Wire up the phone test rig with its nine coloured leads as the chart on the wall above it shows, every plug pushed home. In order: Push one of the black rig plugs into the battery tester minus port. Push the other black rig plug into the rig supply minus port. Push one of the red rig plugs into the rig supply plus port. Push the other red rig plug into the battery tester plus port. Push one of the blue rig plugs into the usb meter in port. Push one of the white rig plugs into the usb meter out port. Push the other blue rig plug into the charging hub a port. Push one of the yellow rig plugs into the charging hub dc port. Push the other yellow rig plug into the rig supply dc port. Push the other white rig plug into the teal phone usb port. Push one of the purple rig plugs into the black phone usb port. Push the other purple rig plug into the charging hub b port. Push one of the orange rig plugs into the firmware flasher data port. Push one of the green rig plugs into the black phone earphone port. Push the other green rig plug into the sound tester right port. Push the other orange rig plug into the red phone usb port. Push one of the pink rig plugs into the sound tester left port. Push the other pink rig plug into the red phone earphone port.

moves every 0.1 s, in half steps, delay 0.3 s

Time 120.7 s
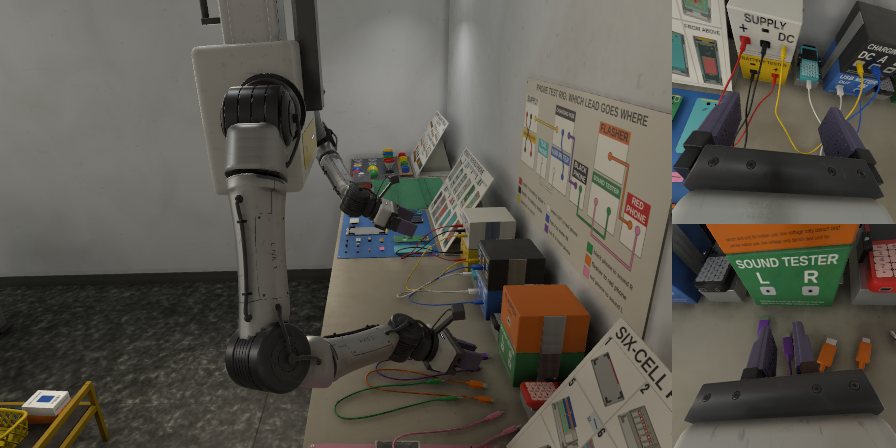C522 R563664454589544514516500401021e466611397 L549630566590543493492500400094e481579640

hold
hold
R500500500500500500479
hold
hold
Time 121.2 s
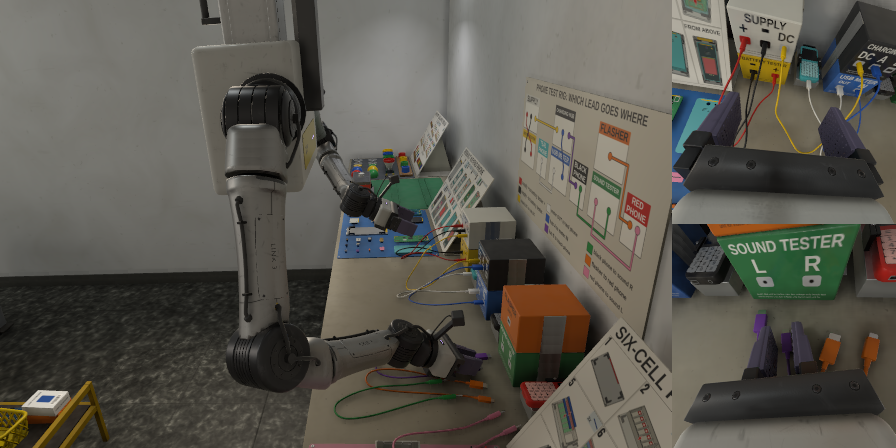C522 R563667454589544514516500401021e466613399 L549630566590543493492500400094e481579640

hold
hold
hold
hold
hold
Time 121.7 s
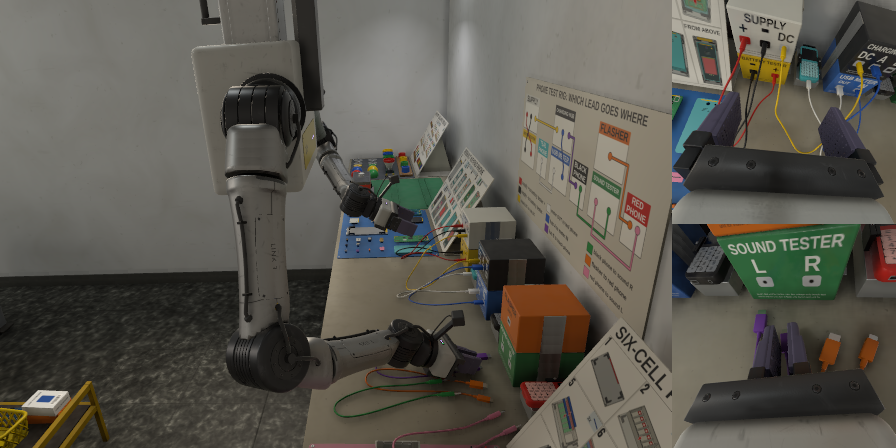C522 R563667454588544514516500401012e466613399 L549630566590543493492500400094e481579640

hold
hold
hold
hold
R498480508500502500500
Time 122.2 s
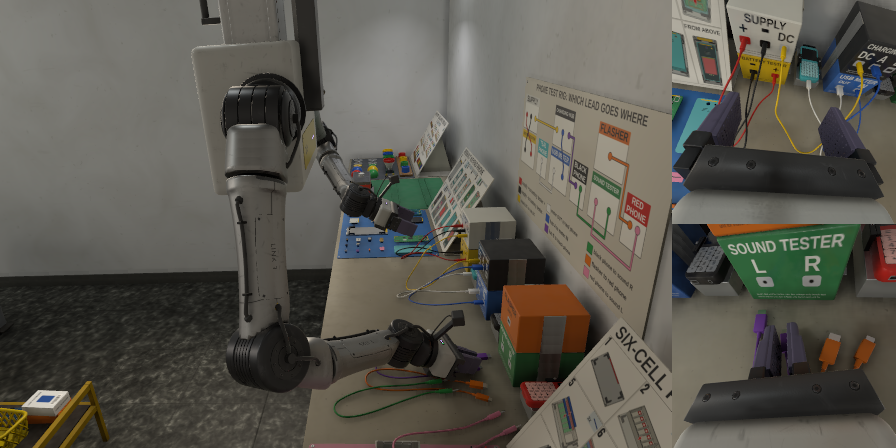C522 R563667454588544514516500401011e466613399 L549630566590543493492500400094e481579640

R498462522500504500500
R506466554500512500500
R517482588500518500500
R522488609500522500500 L500500504
R523488608500522500500
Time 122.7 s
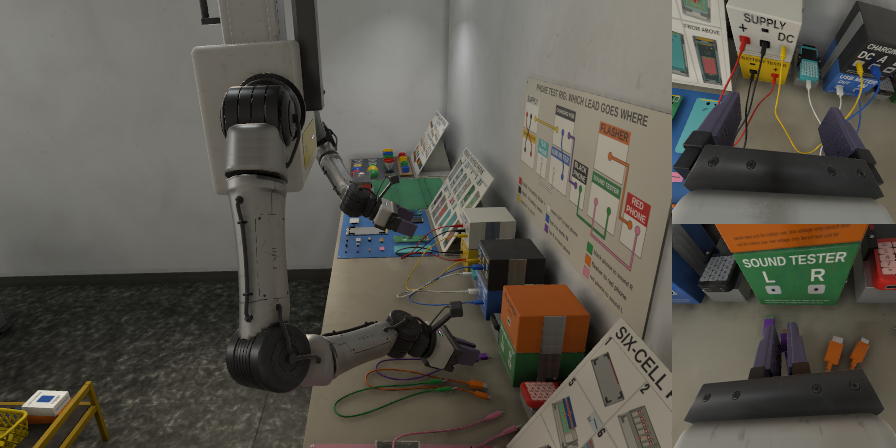C522 R563662457589544512514500401011e466612399 L549630566590543493492500400094e481579640

R524490596500520500500
R527490581500516500500
R530494548500510500500
R533498514
R520500496
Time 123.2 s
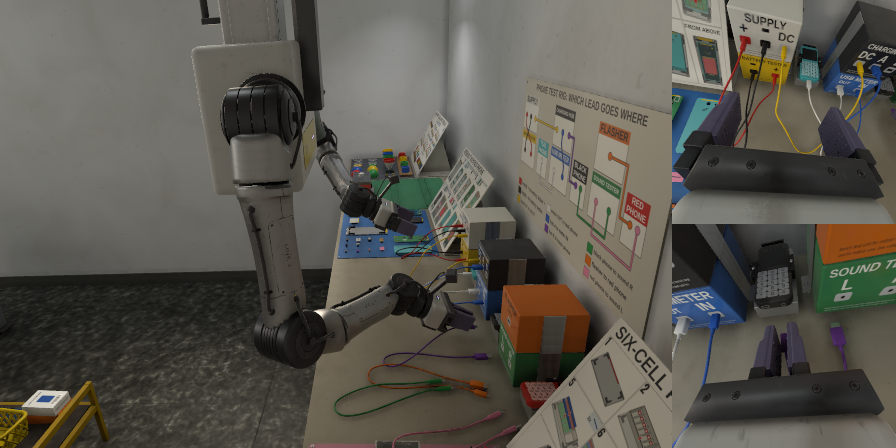C522 R569659484590544496495500400011e471622425 L549631566590543493492500400094e481579640

hold
hold
hold
hold
hold
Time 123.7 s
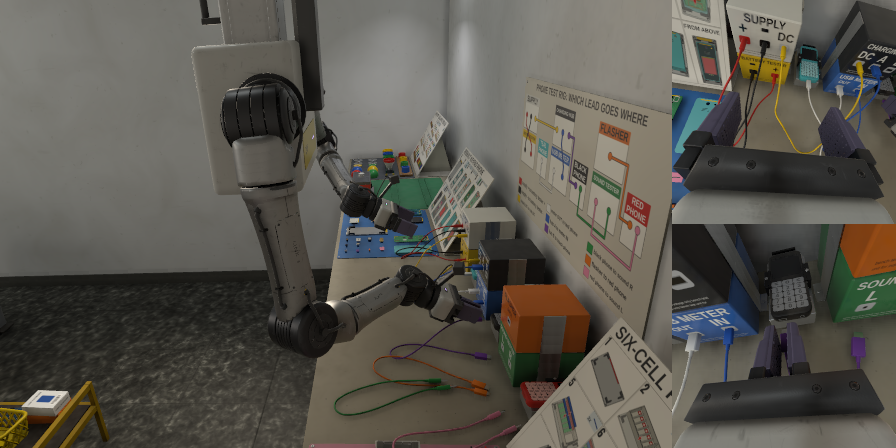C522 R574658487589544493492500400011e476622433 L549631566590543493492500400094e481579640

hold
hold
hold
R513500500
R522500499
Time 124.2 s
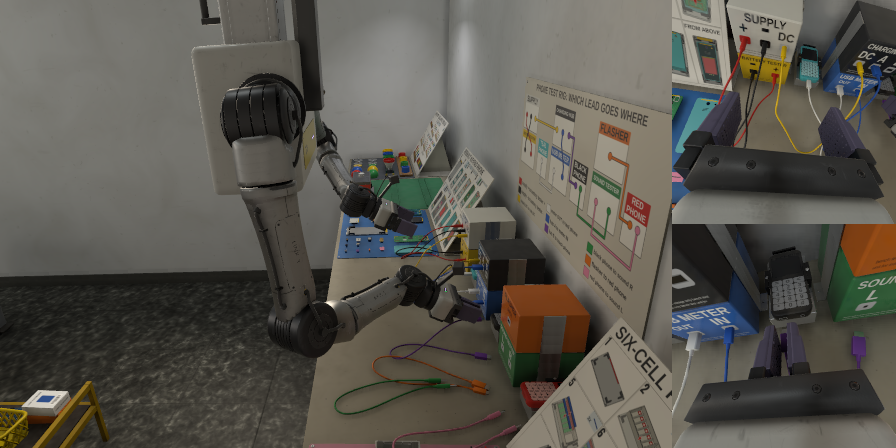C522 R574658487589544493492500400011e476622433 L549631566590543493492500400094e481579640

R522500499
R513500500
R507500501
R509500500
R513498500
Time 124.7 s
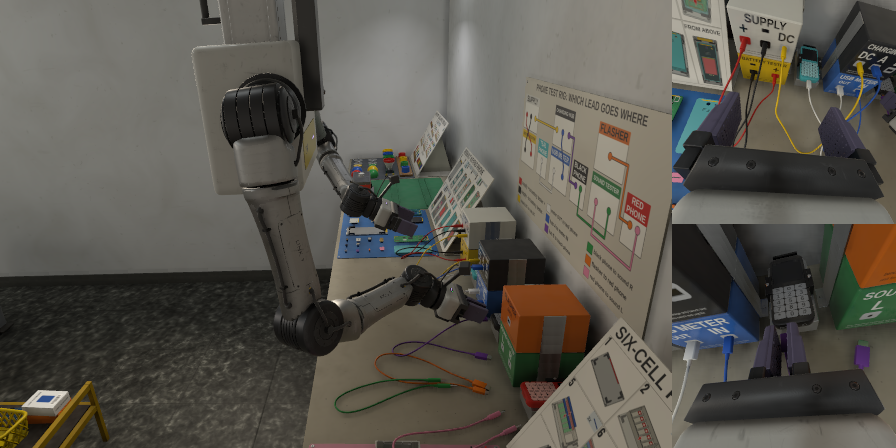C522 R578658487589544493492500400011e479622434 L549630566590543493492500400094e481579640

R515498499
R521494498501502497500
R526494498500502496500
R526494498
R526494498
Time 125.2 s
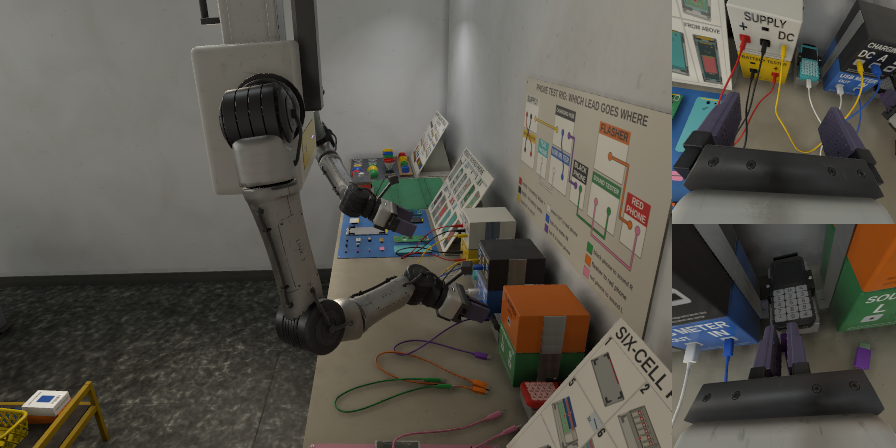C522 R578658487589545493492500400011e480622434 L548631566590544493492500400094e481579640

hold
hold
R509498500501500497500
R498502501500500500500
R496502500
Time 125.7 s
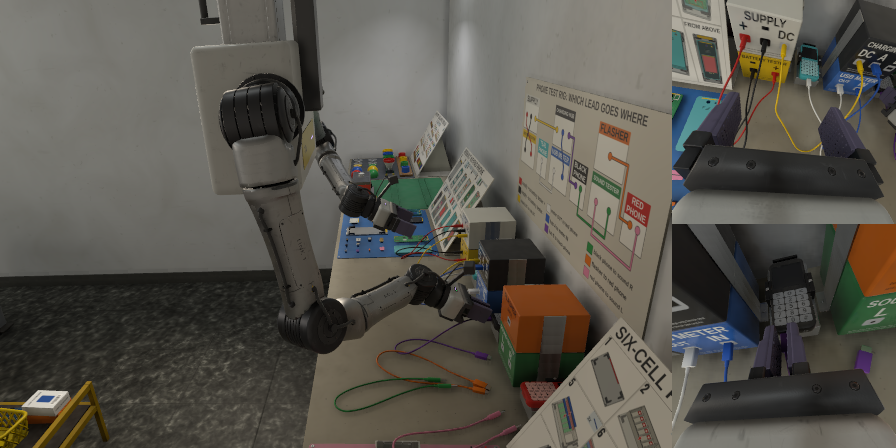C522 R580658487589545492491500400011e481622435 L548631566590544493492500400094e481579640

hold
hold
R496502500501500502500
hold
hold
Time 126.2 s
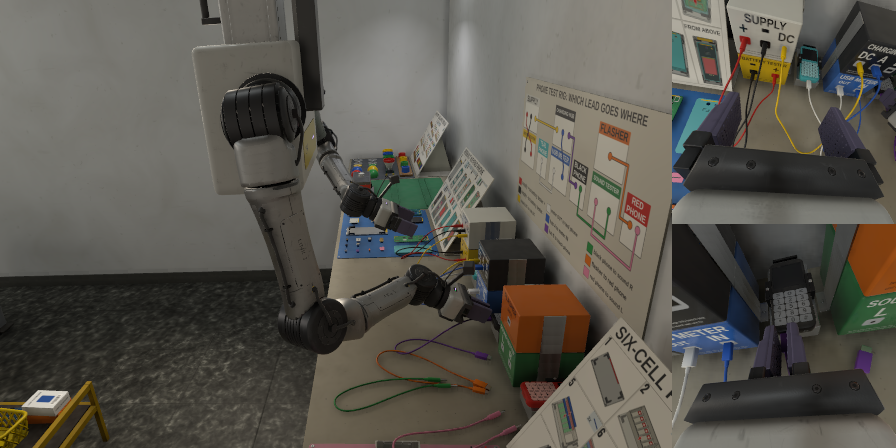C522 R579658487589544492491500400011e481622435 L549630566590543493492500400094e481579640

hold
hold
hold
hold
hold
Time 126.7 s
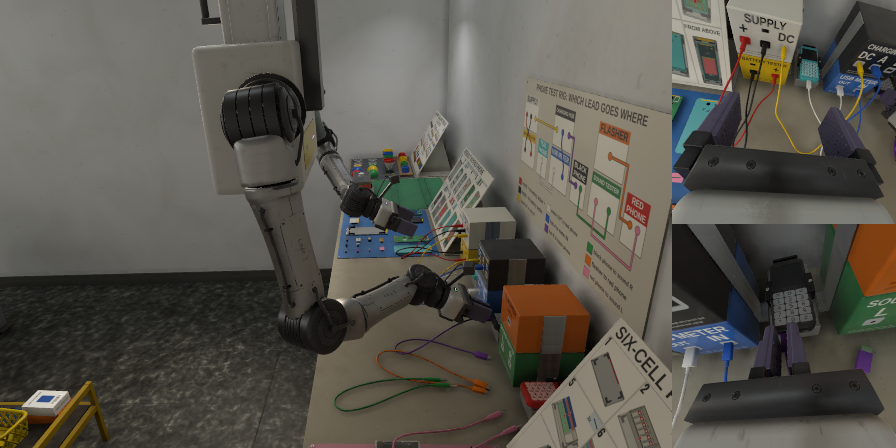C522 R579658487589545493492500400011e481622434 L549630566590543493492500400094e481579640

hold
hold
hold
hold
hold
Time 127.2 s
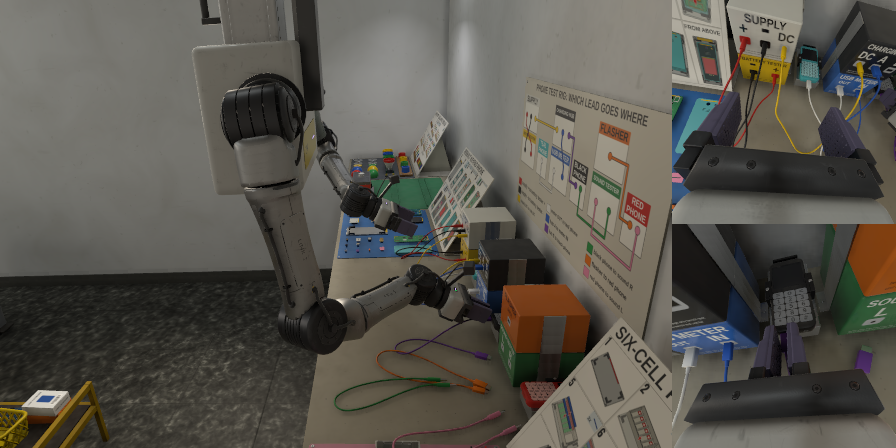C522 R579658487589545493492500400011e481622434 L549630566590543493492500400094e481579640

hold
hold
hold
hold
hold
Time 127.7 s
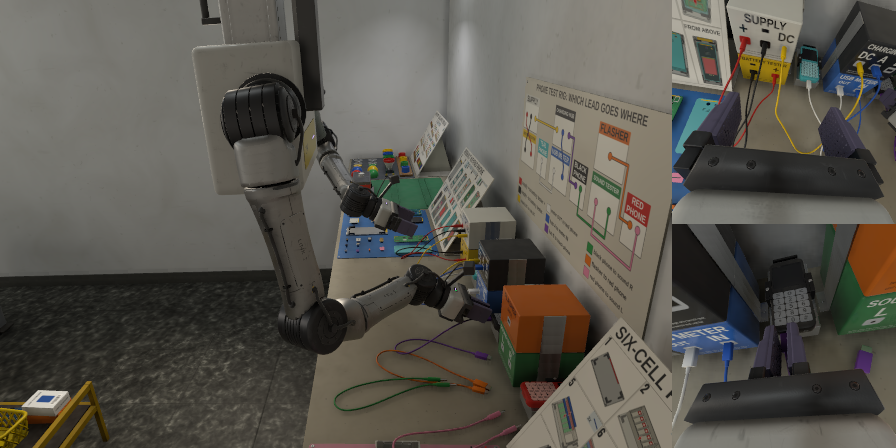C522 R579658487589545493492500400011e481622434 L549630566590543493492500400094e481579640

hold
hold
hold
hold
hold
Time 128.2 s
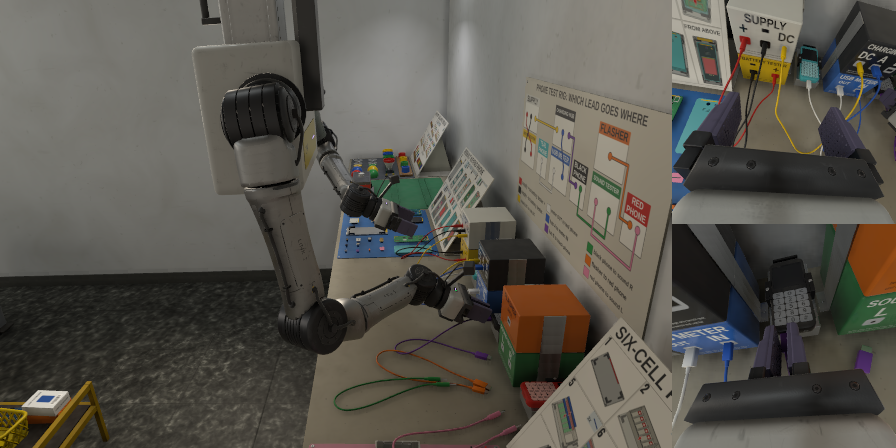C522 R579658487589545493492500400011e481622434 L549630566590543493492500400094e481579640

hold
hold
hold
hold
hold
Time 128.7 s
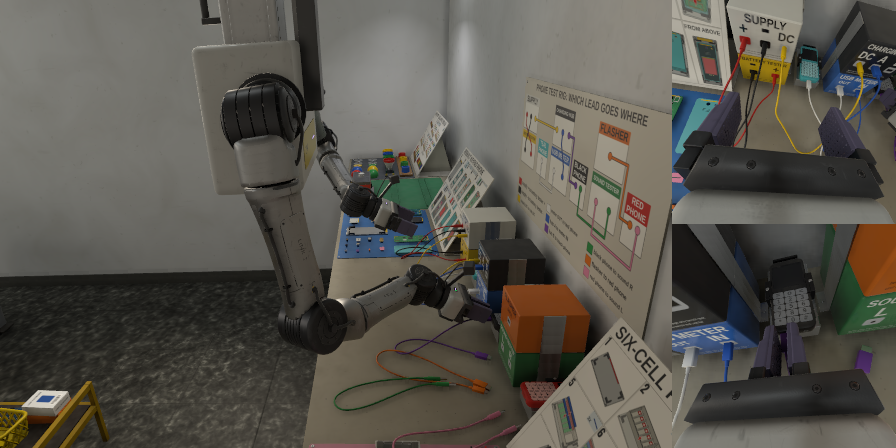C522 R579658487589545493492500400011e481622434 L549630566590543493492500400094e481579640

hold
hold
hold
hold
hold
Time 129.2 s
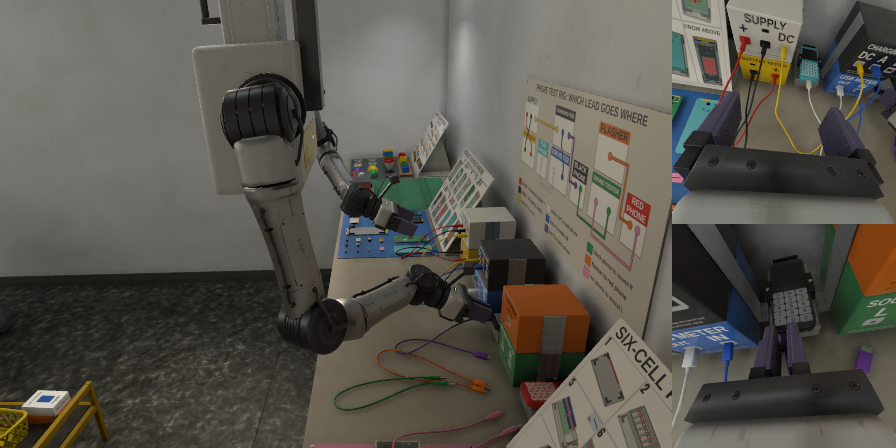C522 R579658487589545493491500400011e481622434 L549630566590543493492500400094e481579640

hold
hold
hold
hold
hold
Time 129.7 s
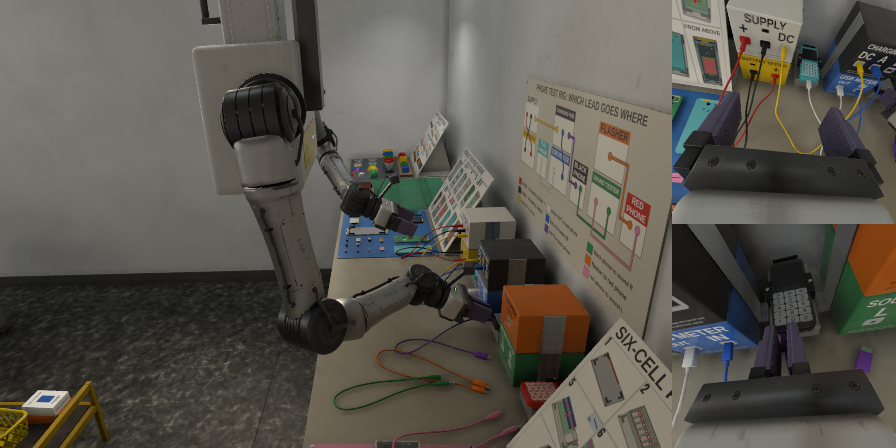C522 R579658487589545493491500400011e481622434 L549630566590543493492500400094e481579640

hold
hold
hold
R500500500500500500500
R504500500500500500510
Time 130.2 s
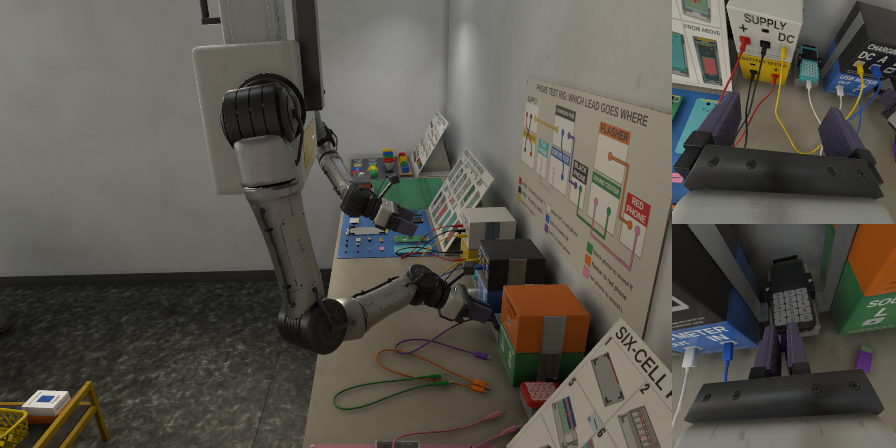C522 R579658487589545493491500400011e481622434 L549630566590543493492500400094e481579640

R504500500500500500509
hold
R504498500
R498496501
R488478499
R479462495499504498530
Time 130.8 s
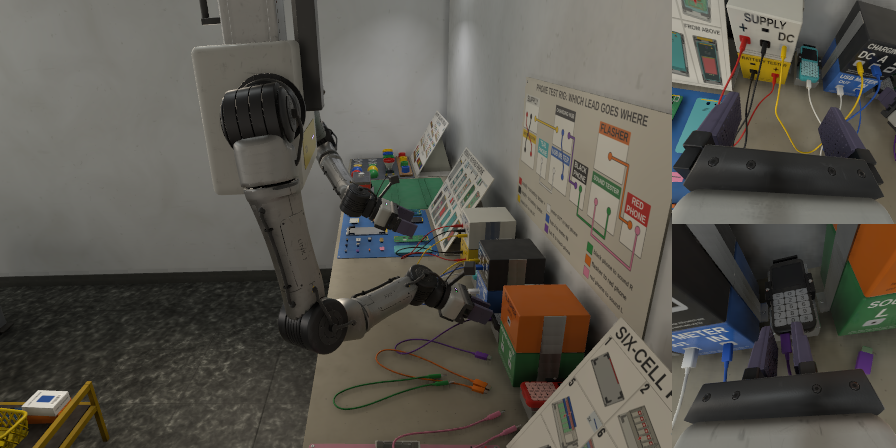C522 R580658487589545493492500400021e481622435 L549631566590543493492500400094e481579640

R475470475499516498500
R476488451500528500500
R480500436500536500500
R480506433500538500500
R481510435500540500500
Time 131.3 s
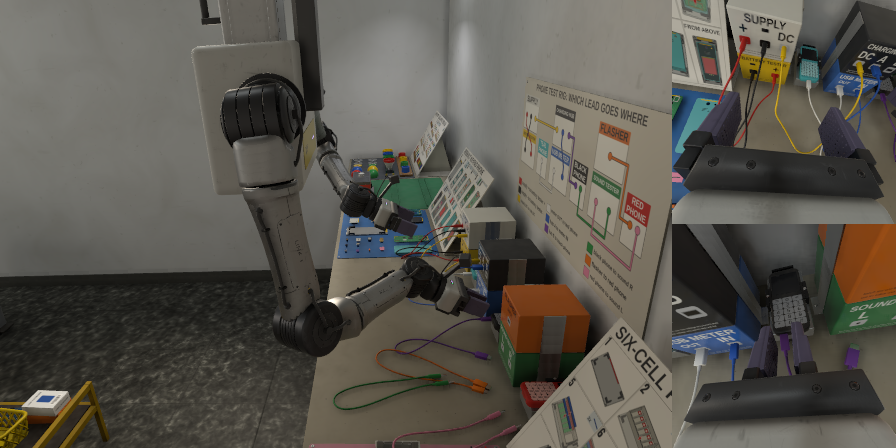C522 R577653485589544488487500401020e478622433 L549630566590543493492500400094e481579640

R482510437500538500500
R486508448500530500500
R489506463498522501500
R494502480498512501500
hold
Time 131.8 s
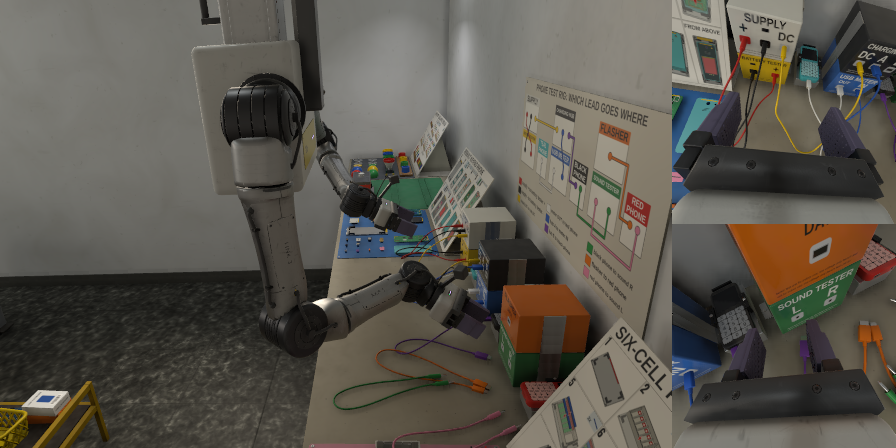C522 R572654468580544460455501411050e471623436 L549631566590543493492500400094e481579640

R500500500
hold
R501504502500500500475
R501514502
R502526504
R503536505499500498500
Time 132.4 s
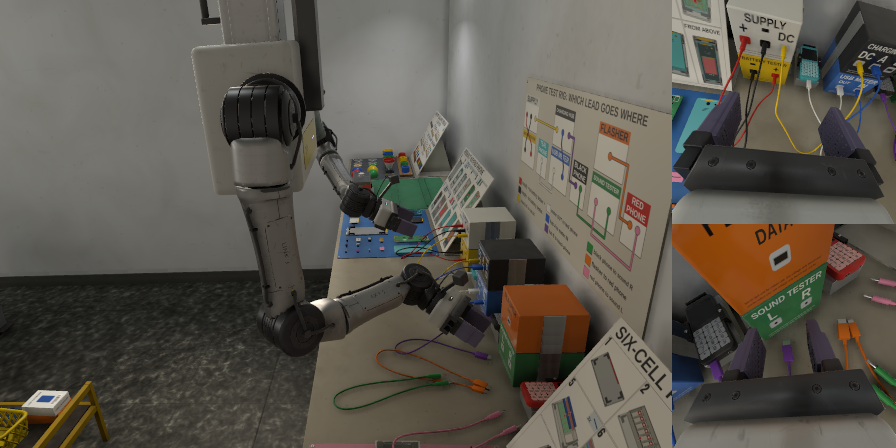C522 R570655463575544451446500416050e470623437 L549631566590543493492500400094e481579640

R501538506
R499534503
R498526501
R500522500
R501518502
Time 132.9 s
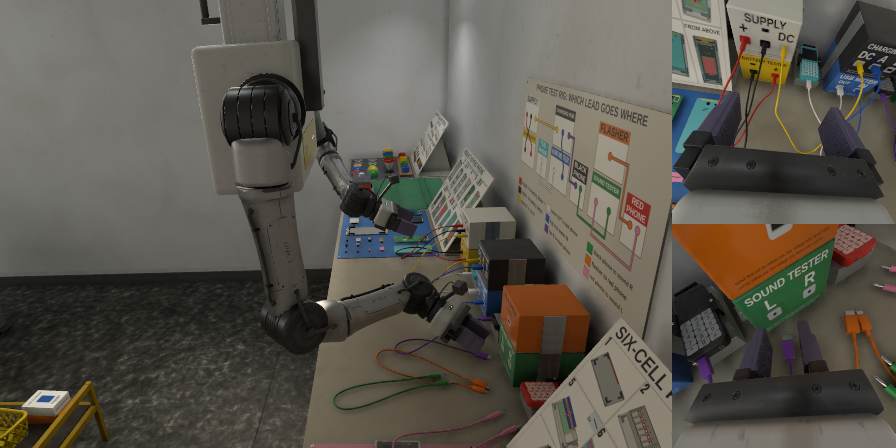C522 R571662464576543451446500416029e472623439 L549631566590543493492500400094e481579640

R501510502
hold
R500502500502500499475
hold
hold
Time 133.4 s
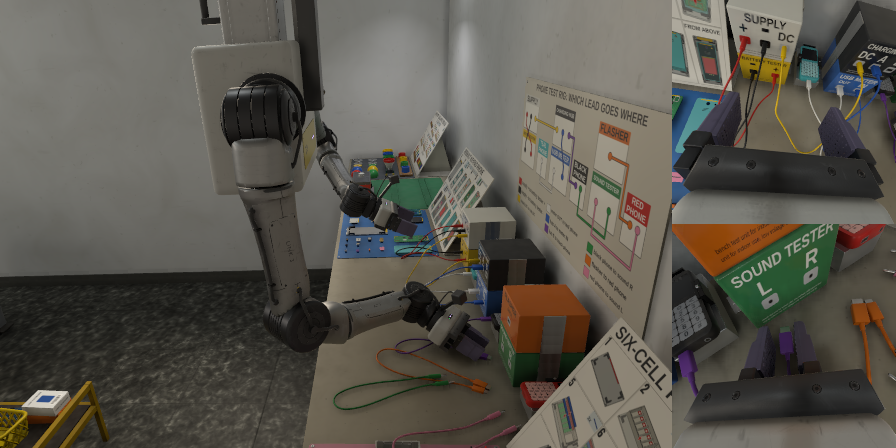C522 R571667464576543451446500416025e473623440 L549631566590543493492500400094e481579640

hold
R501502502501500502500
hold
R502502504
hold
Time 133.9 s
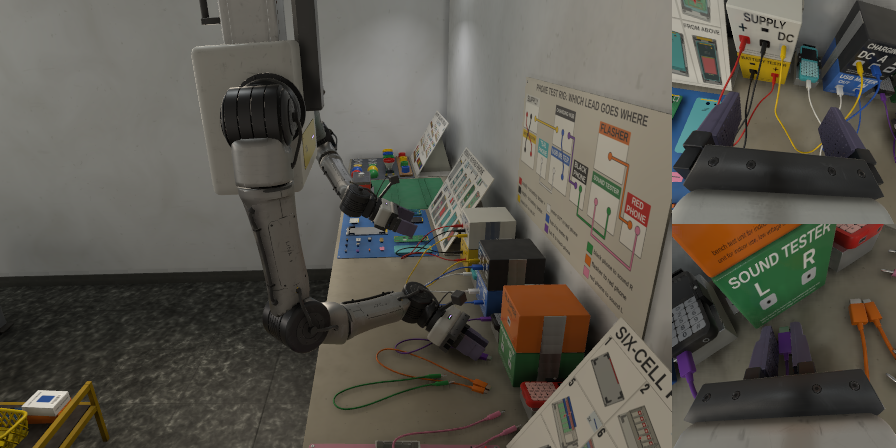C522 R570667464576543451445500416016e473623439 L549631566590543493492500400094e481579640

hold
hold
R495480507500498500500
R493456517500494500500
R496442548500484500500
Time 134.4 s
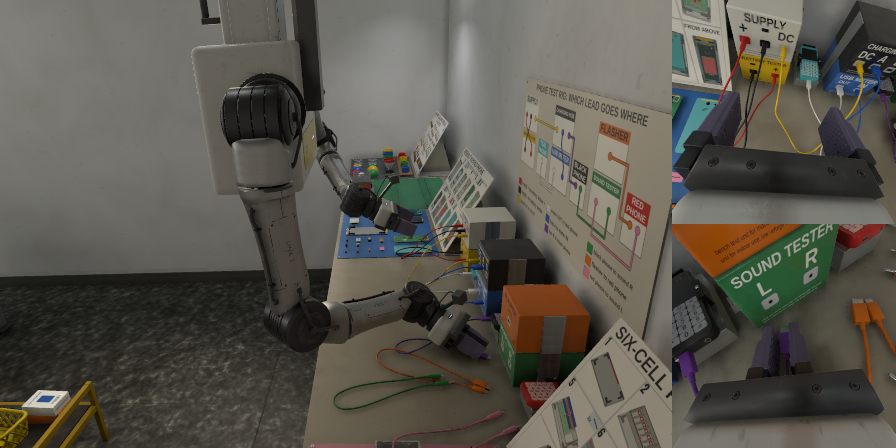C522 R571667464575544451446500416015e473623440 L549631566590543493492500400094e481579640

R501440579500472500500
R504438597500468500500
R503438600500466500500
R502438598499466498500
R503440596501466497500
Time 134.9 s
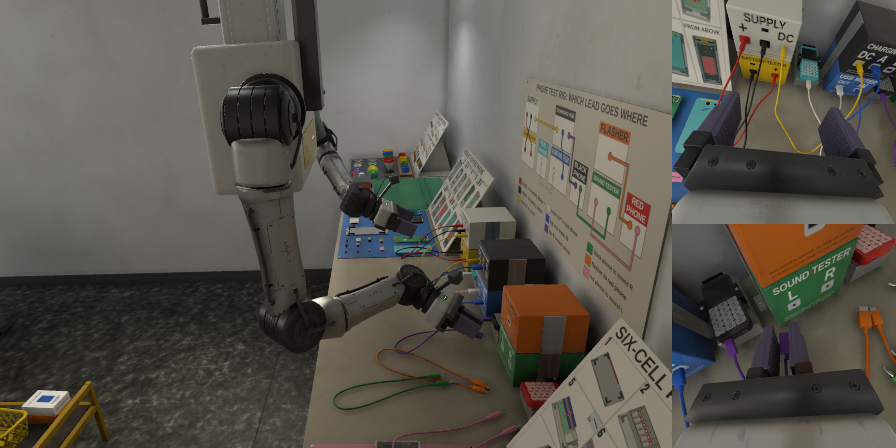C522 R570656474580544460456500410015e471623440 L549631566590543493492500400094e481579640

R508446588502468499500
R514456577500474500500
R523478544500484500500
R527498513
R519506497
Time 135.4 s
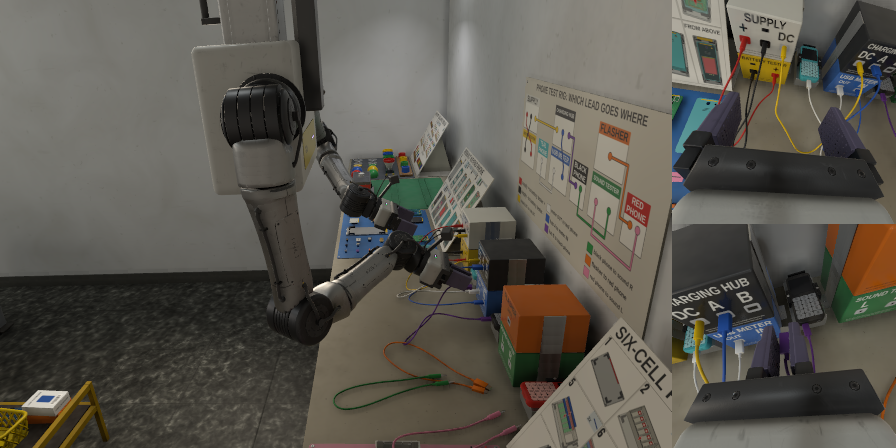C522 R570640499589544486484500401015e475623445 L549631566590543493492500400094e481579640

hold
hold
R500500500
R502500499
R511500499
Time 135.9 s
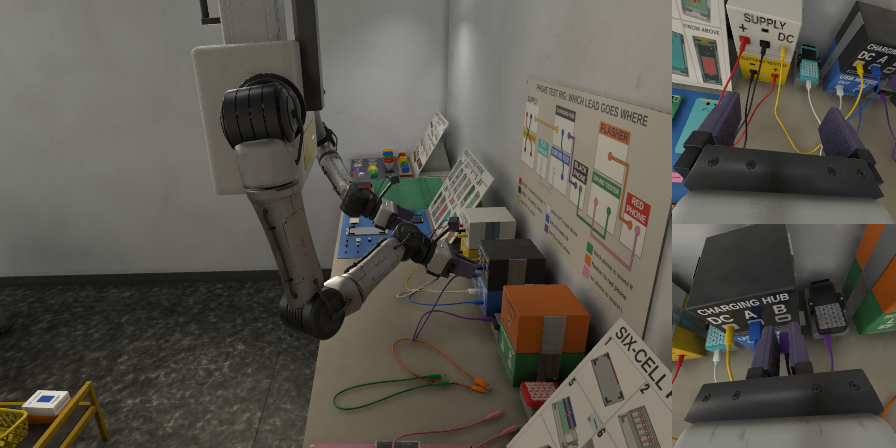C522 R575638505590544492491500400015e480623447 L549631566590543493492500400094e481579640

R518500500500498500500
R518498500
R512498498
R509500500
R509500500
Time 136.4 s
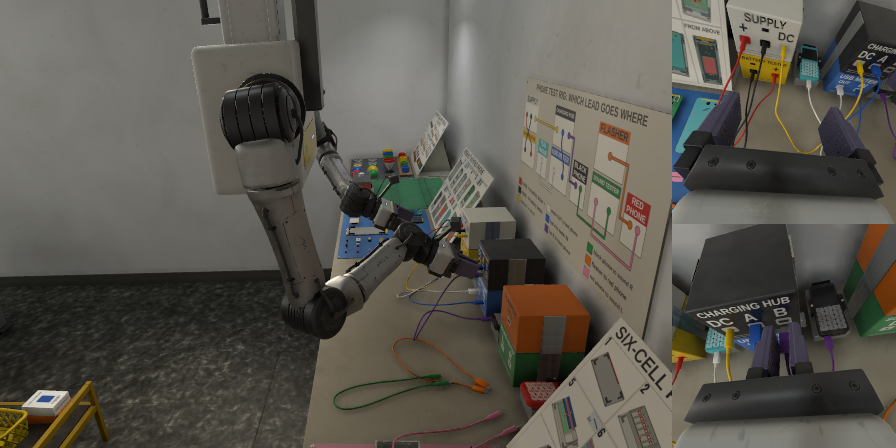C522 R577638505590544493492500400015e482622447 L549631566590543493492500400094e481579640

R513498500
R517496498499500498500
R521494498
R526492498500500496500
R528492497
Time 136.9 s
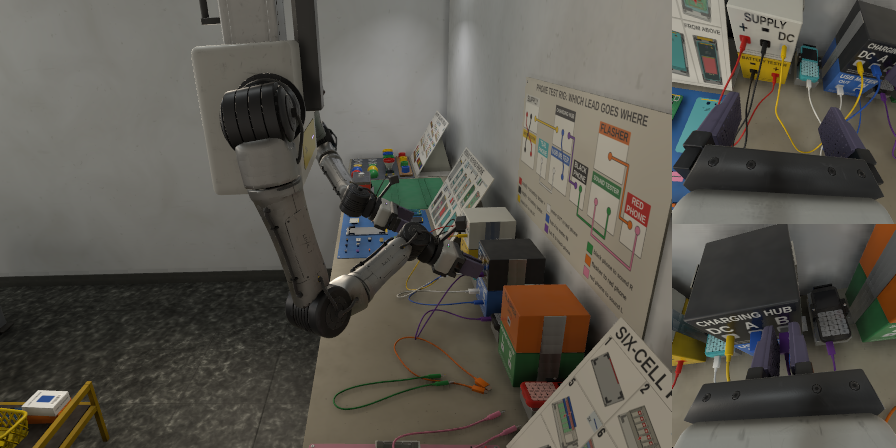C522 R579638505589544493492500400015e484622447 L549631566590543493492500400094e481579640

R526494498
hold
hold
R509498500501500497500
R498500501500500500500
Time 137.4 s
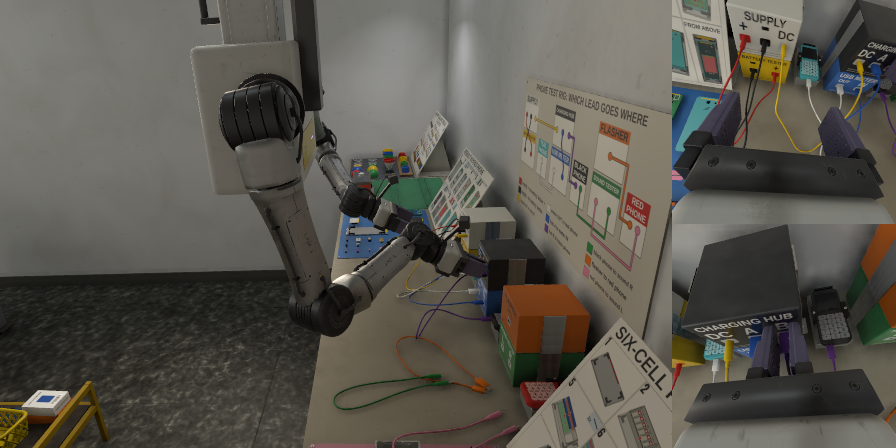C522 R581638504589544493492500400015e485622447 L548631566590544493492500400094e481579640

R494502501
hold
hold
hold
hold
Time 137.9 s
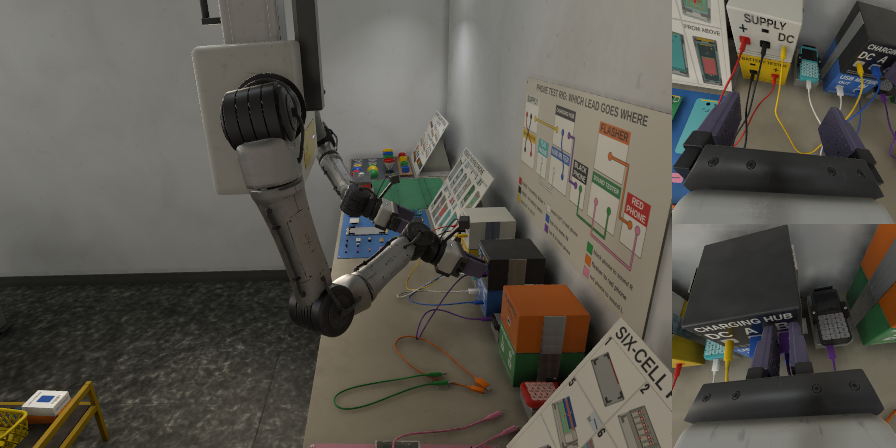C522 R581638504589544493492500400015e485622447 L549630566590543493492500400094e481579640

hold
hold
hold
hold
R500500500
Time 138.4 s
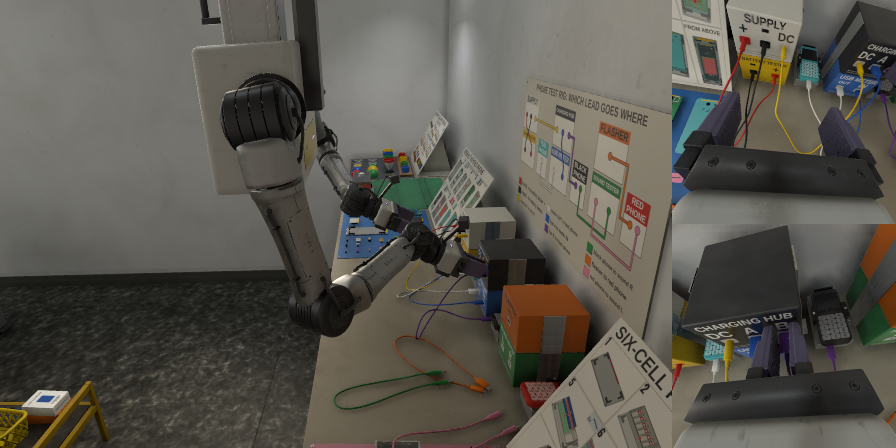C522 R581638504590544493492500400015e484622447 L549630566590543493492500400094e481579640

R504500500500500500510
R504498500500500500509
hold
R504500500
R500498500
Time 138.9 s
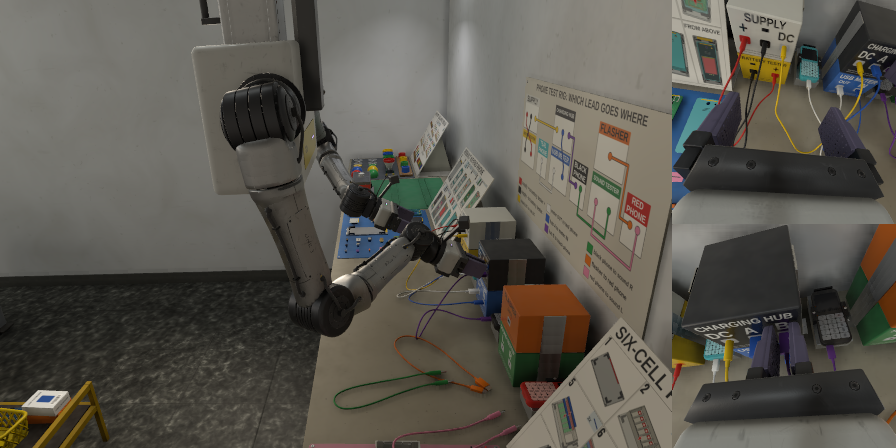C522 R581638504590544493492500400015e485622447 L549631566590543493492500400094e481579640

R491482500
R482464496500504500526
R475472470500514500500
R476490442500526500500
R477506424500534500500
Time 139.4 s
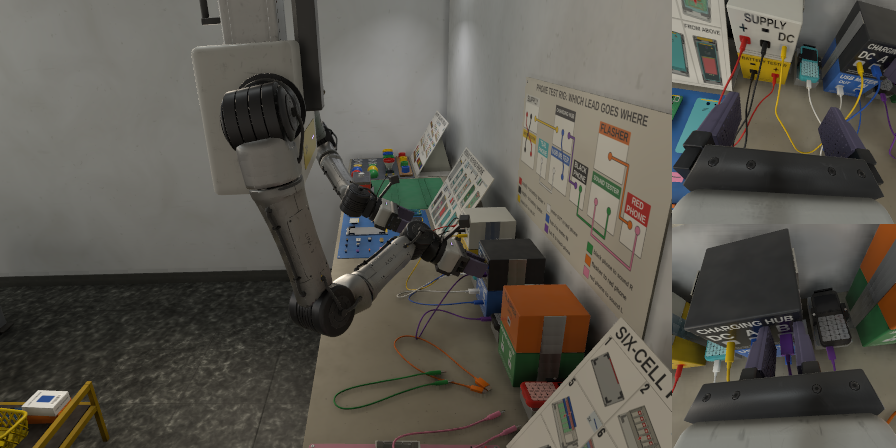C522 R581636505590544493492500400024e485622447 L549630566590543493492500400094e481579640

R480512420500536500500
R482514419500536500500
R482516419500538500500
R481520417500538500500
R479526418498536501500
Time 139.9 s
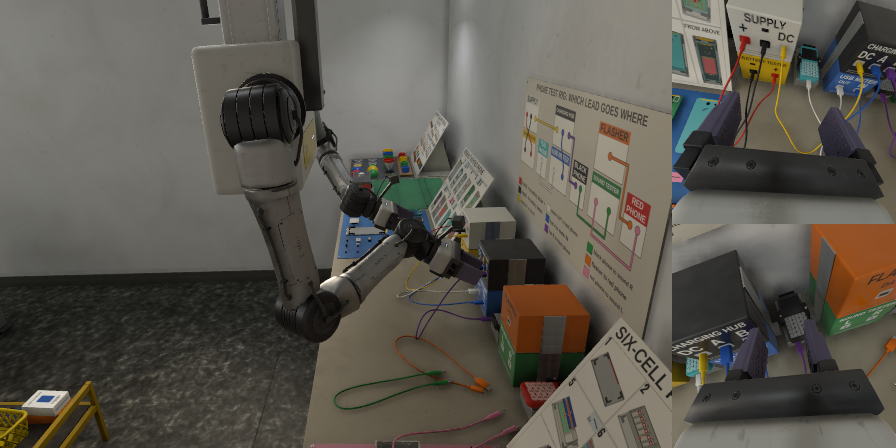C522 R575634490586544473470500405050e477623445 L549631566590543493492500400094e481579640

R479532418498538501500
R480540420500538500500
R480544420500536500500
R480544420500536500500
R480546420500536500500
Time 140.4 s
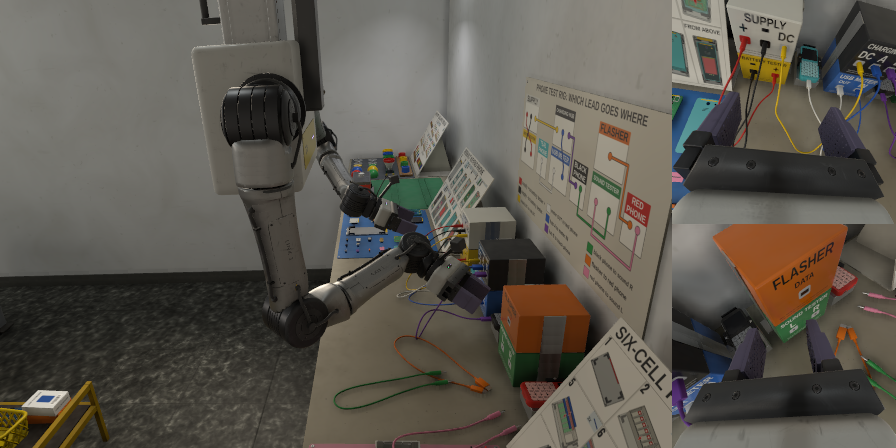C522 R570640468572544446440500420050e471623444 L549631566590543493492500400094e481579640

R481544426500534500500
R483534439500528500500
R488524456500520500500
R493512479500512500500
hold
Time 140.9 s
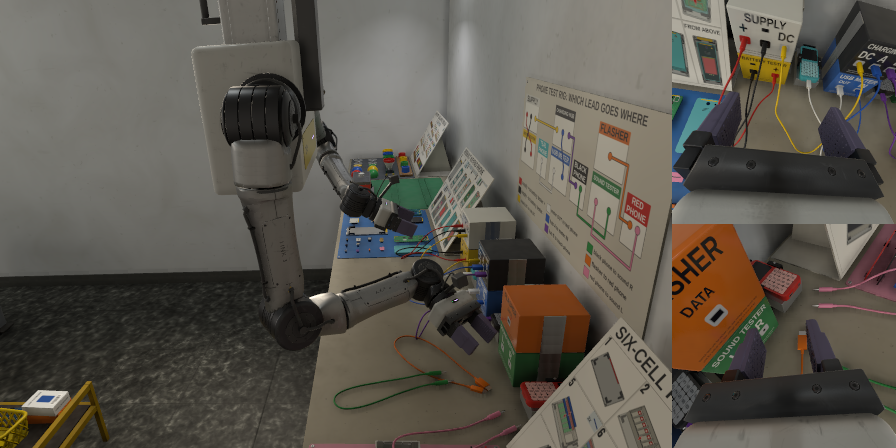C522 R565652447551544426417500444050e470624443 L549631566590543493492500400094e481579640

hold
hold
hold
hold
R500516504498500501471
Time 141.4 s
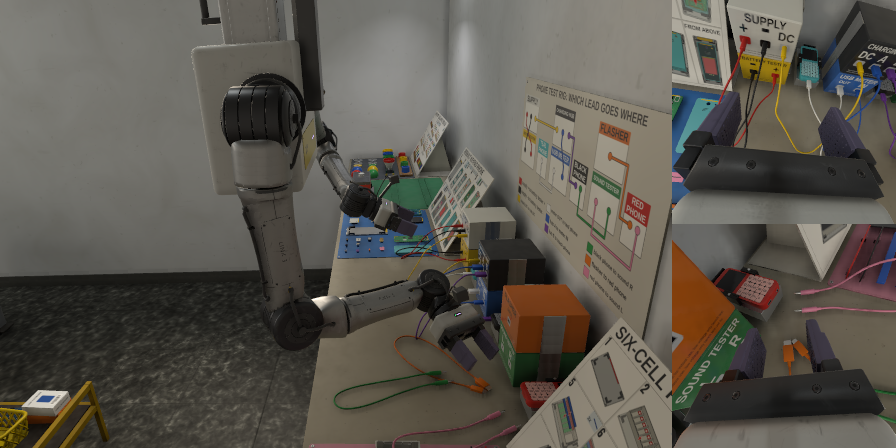C522 R563655441543544421412501452050e470624443 L549631566590543493492500400094e481579640

R500534509
R500542513
R498540513
R499536507
R501530502501500502500
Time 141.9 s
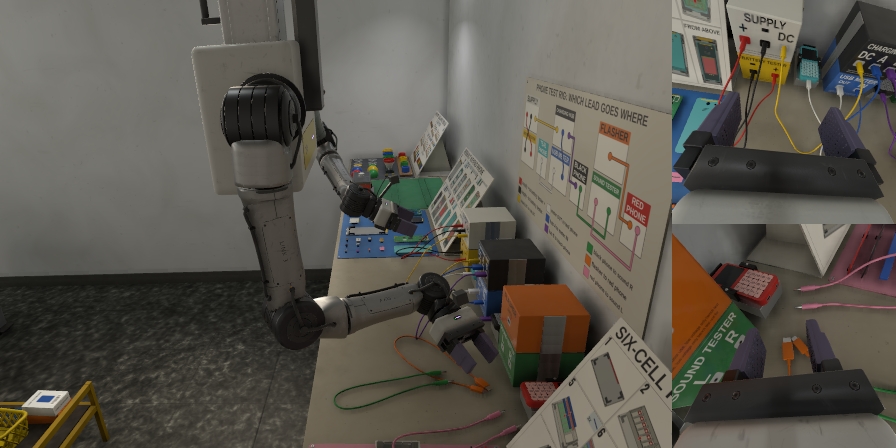C522 R563658442543543421412500452050e471624444 L549631566590543493492500400094e481579640

R505518493
R507508487
R505504488
hold
R500502496500500500479
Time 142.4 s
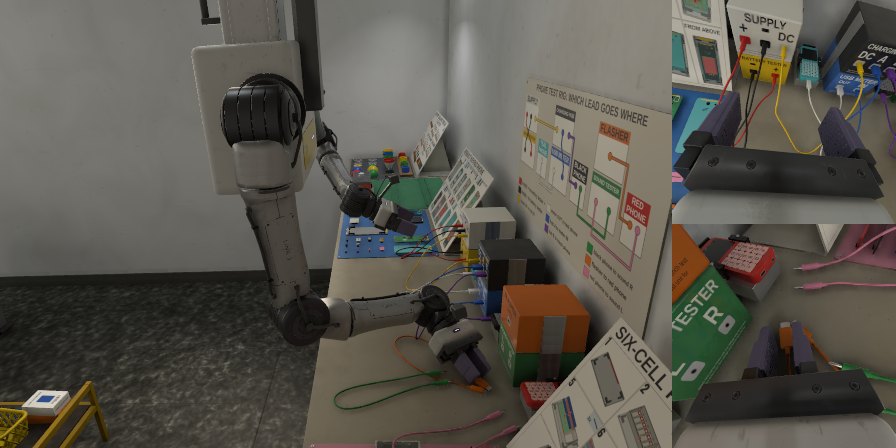C522 R563667443542544421412499453021e473623445 L549630566590543493492500400094e481579640

hold
hold
hold
hold
hold
R499502498
